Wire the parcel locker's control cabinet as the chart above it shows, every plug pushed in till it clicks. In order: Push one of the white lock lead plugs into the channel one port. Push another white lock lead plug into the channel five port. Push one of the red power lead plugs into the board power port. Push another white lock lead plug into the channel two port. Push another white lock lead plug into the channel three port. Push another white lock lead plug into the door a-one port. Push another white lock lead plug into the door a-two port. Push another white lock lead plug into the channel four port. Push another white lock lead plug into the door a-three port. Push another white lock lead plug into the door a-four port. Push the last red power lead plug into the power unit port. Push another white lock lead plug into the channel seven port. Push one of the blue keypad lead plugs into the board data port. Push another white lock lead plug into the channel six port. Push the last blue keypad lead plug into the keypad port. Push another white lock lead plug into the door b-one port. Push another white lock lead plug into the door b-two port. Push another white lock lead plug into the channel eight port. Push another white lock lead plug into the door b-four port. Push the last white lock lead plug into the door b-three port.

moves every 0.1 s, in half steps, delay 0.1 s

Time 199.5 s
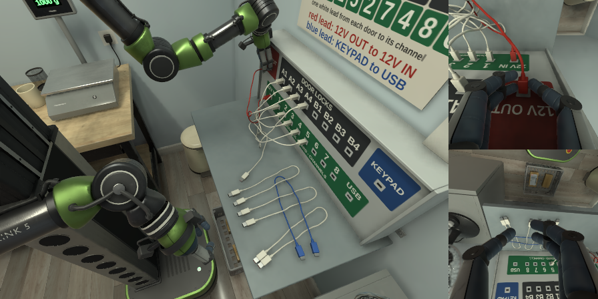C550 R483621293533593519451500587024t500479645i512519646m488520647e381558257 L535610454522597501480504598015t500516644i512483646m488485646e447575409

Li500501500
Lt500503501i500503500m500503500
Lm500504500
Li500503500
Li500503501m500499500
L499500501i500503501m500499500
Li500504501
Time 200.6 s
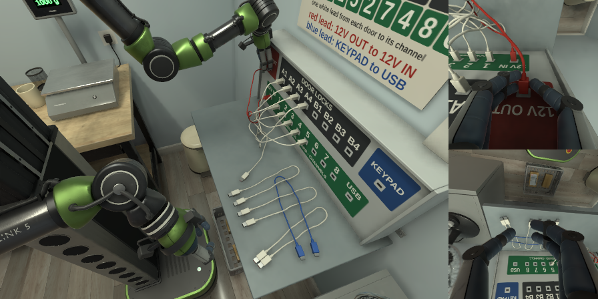C550 R483621293532593519451500587024t500479645i512519646m488520647e381558257 L535610454522598500480504598014t500518645i512489647m488486647e447575409

Lt500476487i500520489
Lt500482492i500515493m500516494
Lt500480491i500517492m500518493
Lt500478489i500519491m500520491
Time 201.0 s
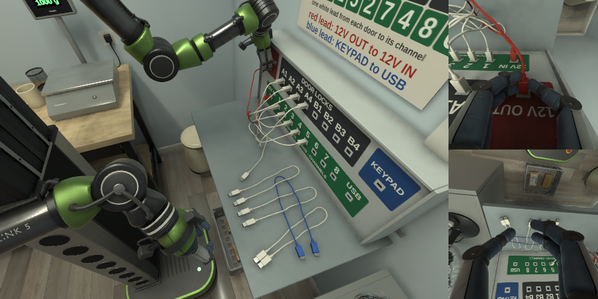C550 R483621293532593519451500587024t500479645i512519646m488520647e381558257 L535610454522598500480504598008t500514643i512491646m488488646e447575409

L501498501t500475486i500522489m500522489
L506498503t500477488i500520490m500521490
L513498505t500481491i500516492m500517492
L518498508t500479490i500518491m500519491
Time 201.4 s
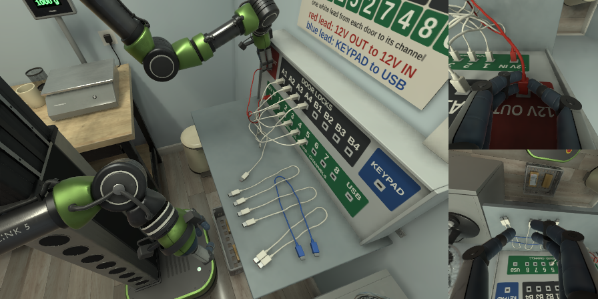C550 R483621293533593519451500587024t500479645i512519646m488520647e381558257 L535610454522598500480504598007t500514643i512491646m488488646e448575409

L525498509t500476488i500521490m500521490
Lt500475487i500522489m500523489
hold
L510498505
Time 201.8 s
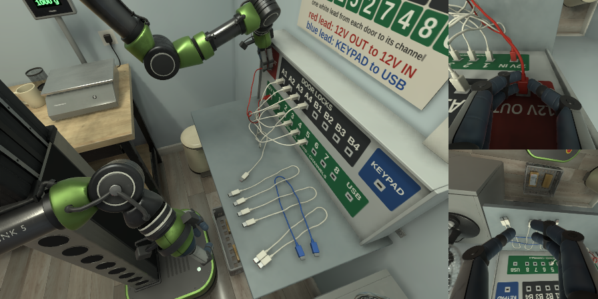C550 R482621293533593519451500587024t500479645i512519646m488520647e381558257 L536610454521598500480504598007t500514643i512490646m488488646e449574409

L501498501
L499498501
hold
hold
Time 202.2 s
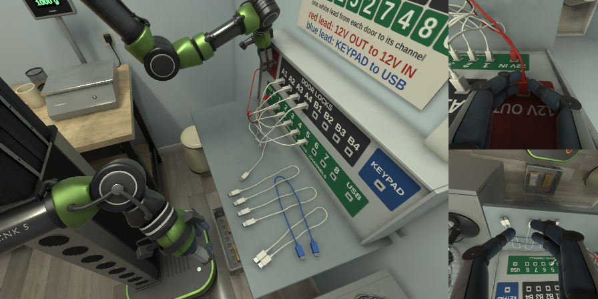C550 R483621293533593519451500587024t500479645i512519646m488520647e381558257 L536610454522598500480504598007t500514643i512490646m488488646e448574409

hold
hold
R505500511506502497500 L500498500t500478489i500519490m500520490
R512502524513508496500 L497496500t500489496i500508496m500509496
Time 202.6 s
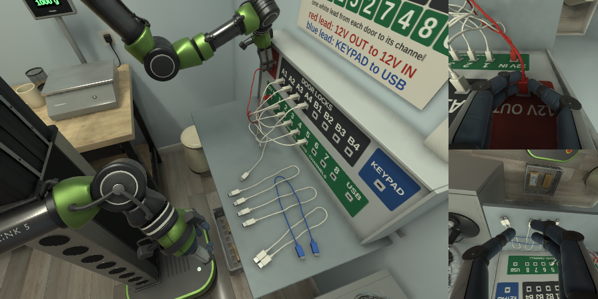C550 R483621293533593519451500587024t500479645i512519646m488520647e381558257 L536610454522598500480504598007t500514643i512490646m488488646e448575409

R519504537531528495500 L493486498503500494500t500502501i500495500m500497499
R524508546548548496500 L482472495505500487500t500507503i500490501m500492501
R525512553567572498500 L450452481508500476500t500508502i500489500m500492500
R524516554576588500500 L412440468512500466500t500507502i500492501
